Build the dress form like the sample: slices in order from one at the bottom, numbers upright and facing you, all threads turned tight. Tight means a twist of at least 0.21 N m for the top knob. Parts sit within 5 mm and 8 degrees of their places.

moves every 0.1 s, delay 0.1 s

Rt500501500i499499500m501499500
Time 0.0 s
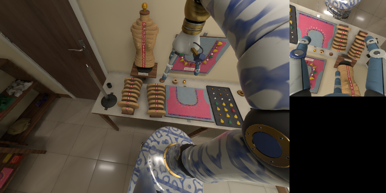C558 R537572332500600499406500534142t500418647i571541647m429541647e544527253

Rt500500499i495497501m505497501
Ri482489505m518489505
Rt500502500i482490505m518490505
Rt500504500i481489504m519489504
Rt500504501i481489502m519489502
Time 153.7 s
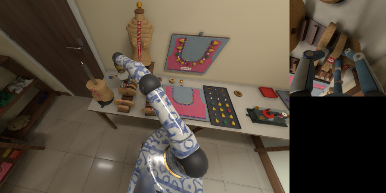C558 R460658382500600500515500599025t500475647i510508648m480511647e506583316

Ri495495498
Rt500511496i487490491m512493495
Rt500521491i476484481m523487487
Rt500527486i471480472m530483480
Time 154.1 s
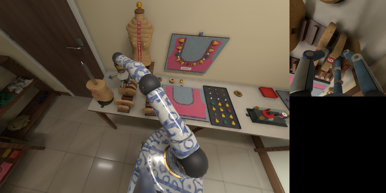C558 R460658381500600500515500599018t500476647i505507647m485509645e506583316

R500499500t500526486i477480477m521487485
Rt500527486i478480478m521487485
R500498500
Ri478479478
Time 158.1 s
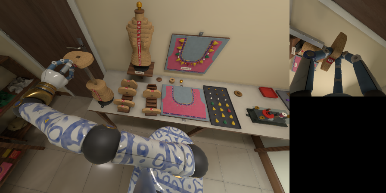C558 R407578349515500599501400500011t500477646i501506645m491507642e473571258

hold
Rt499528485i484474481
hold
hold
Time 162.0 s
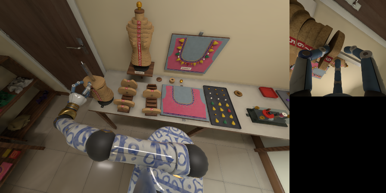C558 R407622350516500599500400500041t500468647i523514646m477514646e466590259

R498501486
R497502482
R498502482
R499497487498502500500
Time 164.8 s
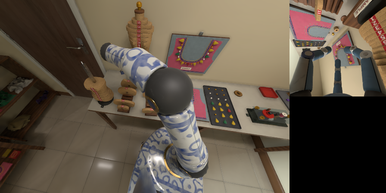C558 R505603368560569540503447585038t500473647i523514646m477514646e513540278

R550511515490503497500
R549512515490503496500
R549513515490503496500
R548516514490504496500
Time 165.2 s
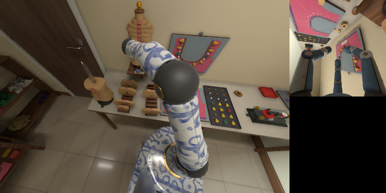C558 R527608374565571527505461592038t500473647i523514646m477514646e518541285

R547519514490504496500
R544521512490503495500
R539521510491503495500
R528517506494503496500
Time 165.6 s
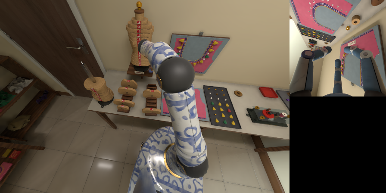C558 R547616379571570512508476597038t500473647i523514646m477514646e521547295

R518512504497502497500
R509506501
hold
hold
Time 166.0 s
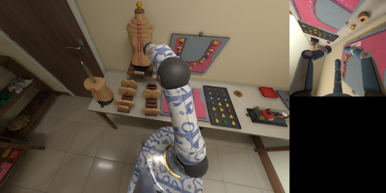C558 R554621381573568507510480597038t500473647i523514646m477514646e522551301

R500500500
hold
R500500500499500500500 B500501500
R500499500 B499504500
B498508500
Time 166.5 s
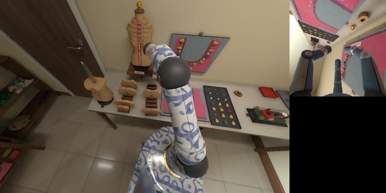C558 R554621381573568506510480598038t500473647i523514646m477514646e522551301

B497512500
B496515500
B495518500
B494521501
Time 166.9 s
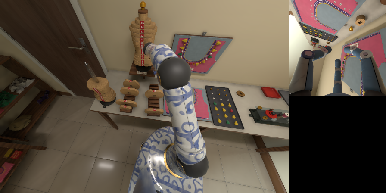C558 R554621381573568506510480598038t500473647i523514646m477514646e523551301

B493525501
B493528500
B493530500
B492532501
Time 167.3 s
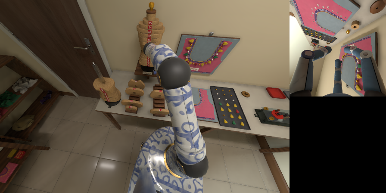C558 R554621381573568506510480598038t500473647i523514646m477514646e524551301

B491534501
B490537500
B489539500
B489540500
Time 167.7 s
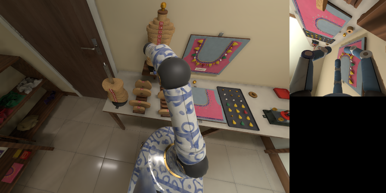C558 R554621381573568506510480598038t500473647i523514646m477514646e524551301

B489541501
B489544501
B489545501
B488545500
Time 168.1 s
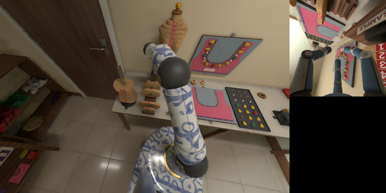C558 R554621381573568506510480598038t500473647i523514646m477514646e525551301

B488545500
B488545501
B488546501
B488545501
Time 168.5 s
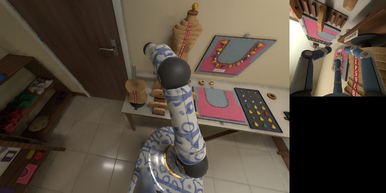C558 R554621381573568506510480598038t500473647i523514646m477514646e525551301

B488545500
B489544500
B489543501
B489542501
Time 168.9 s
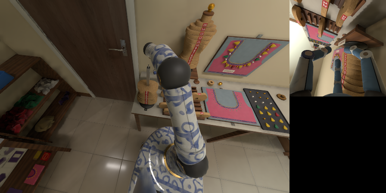C558 R554621381573568506510480598038t500473647i523514646m477514646e525551301

B489540500
B490538500
B491536501
B491534501
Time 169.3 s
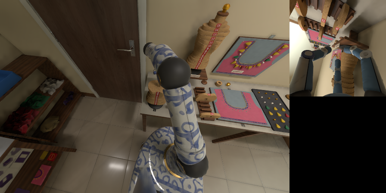C558 R554621381573568506510480598038t500473647i523514646m477514646e524551301

B492532501
B492529500
B493526500
B494523500
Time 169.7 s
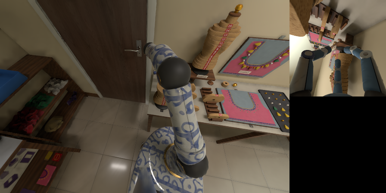C558 R554621381573568506510481598038t500473647i523514646m477514646e524551301

B495520500
B495518500
B496514501
B497511501
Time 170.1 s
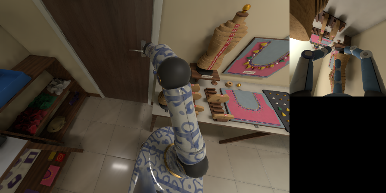C558 R554621381573568506510480598038t500473647i523514646m477514646e523551301

B498507500
B499504499
hold
hold
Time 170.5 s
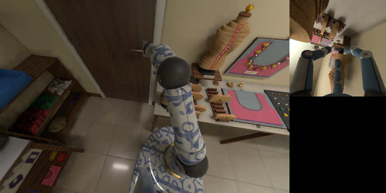C558 R554621381573568506510480598038t500473647i523514646m477514646e522551301

hold
R506504501499501499500
R514510502497501498500
R522518504495502497500
R528524504494503495500
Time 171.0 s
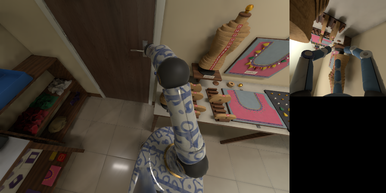C558 R557623381574567504510482598038t500473647i523514646m477514646e522553303

R531531503493503494500
R532534502493502494500
R531536501494502494500
R529537499494502494500
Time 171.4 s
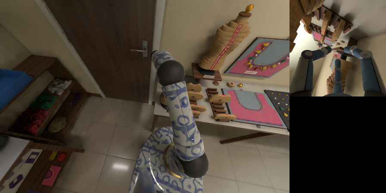C558 R571635382580560494514492599038t500473647i523514646m477514646e524563313

R526534498494502494500
R522531498495501495500
R516524498497501496500
R510517498498501497500
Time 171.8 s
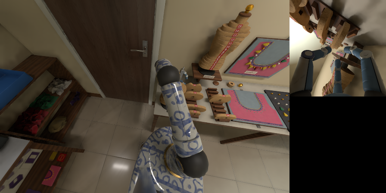C558 R582651382584552486516499599038t500473647i523514646m477514646e526575321

R505508498
R502502499
hold
hold
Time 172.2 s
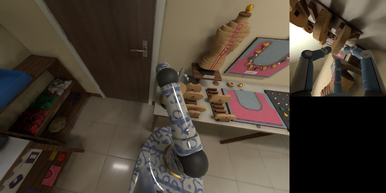C558 R585655381585550485517501598038t500473647i523514646m477514646e526579323

hold
hold
hold
R499499500
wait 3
R503504500
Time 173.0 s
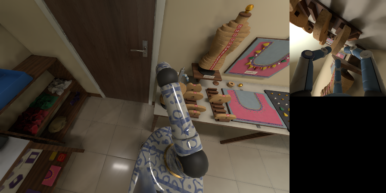C558 R585655381585550485517501599038t500473647i523514646m477514646e526579323

R507508500
R509509499501501500500
R510508498
R510506498500500500500
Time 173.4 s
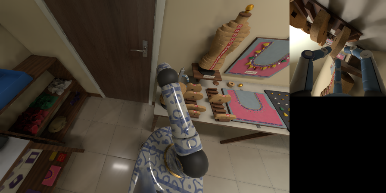C558 R587658381585550485518500598038t500473647i523514646m477514646e527581324

R509505499
R505503499
hold
hold
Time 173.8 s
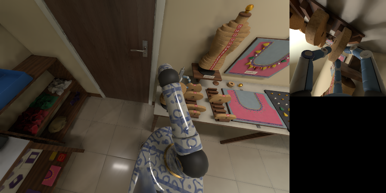C558 R591660380585550484518500598038t500473647i523514646m477514646e528581324

hold
R501500500t500505500i496498500m504498500
R502500500
Rt500505500i496498500
R501501499t500505500i496497500m504497500
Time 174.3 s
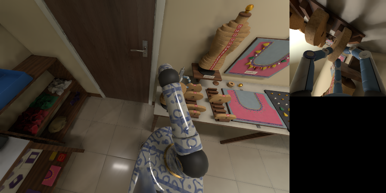C558 R591660380585550485518500598031t500477647i521512647m480512646e528581324

Rt500505500i496497500
Rt500500499i496497500m499500500
Rt500499499i495496500
hold
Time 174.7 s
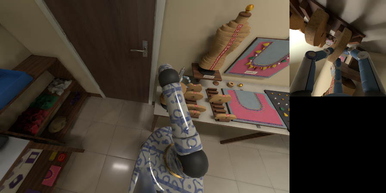C558 R591660380585550485518500598028t500478647i518512647m481512647e528581324

Ri495496499
Ri494495499
Rt500501500
Ri495495499
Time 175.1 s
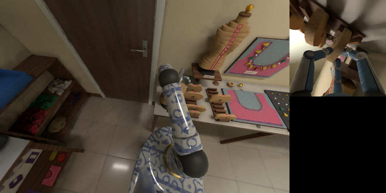C558 R591660380585550485518500598027t500476647i513510648m480512646e528581324

Ri494495499
Ri494495499
Ri494494499
R500499500t500502499i494494498
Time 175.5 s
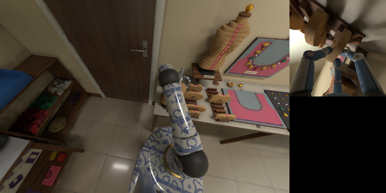C558 R591660380585550485518500598025t500475647i510508648m480512646e528581324

Rt500507498i492493495m506496498
R501499500t500518493i481486486m518489491
Rt500527487i473481475m528484482
R500499500t500527485i474479474m525486482
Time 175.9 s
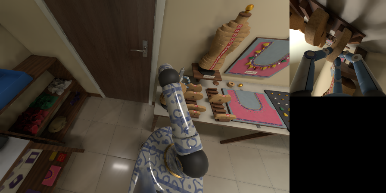C558 R592660380585550485518500598014t500477647i501507645m488507643e528581324

Rt500528485i477480477
Rm521487485
R500498500t500527486i478479478
R500491501
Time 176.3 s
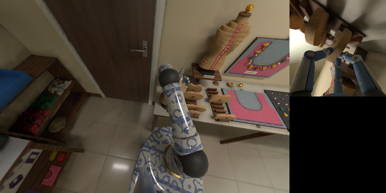C558 R591660380585550484518500598012t500478646i500507644m490507642e528581324

R500482501
R499472501501500500500
R497464500503500500500
R492456497508501500500
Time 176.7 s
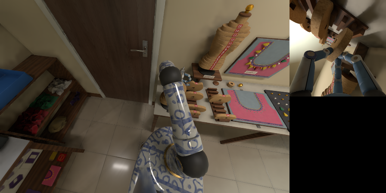C558 R591651380585550485518499598012t500478646i500507644m490507642e529577322

R486452494513502500500
R482455492517502500500i479478478
R480459491518502499500
R479462491518503499500
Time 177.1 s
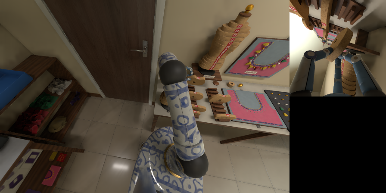C558 R585631378585553495520478596012t500478646i500507644m490507642e526561312

R477464491518502499500
R476464491518502498500
R475463491518502498500
R474462491518502497500
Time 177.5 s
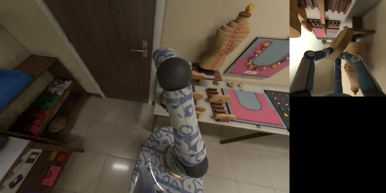C558 R574615375586551507521452585012t500478646i500507644m490507642e521549298

R473462490517502497500t500527485i480477478
R472462490517502496500
R473463489518502496500
R474464487518502495500
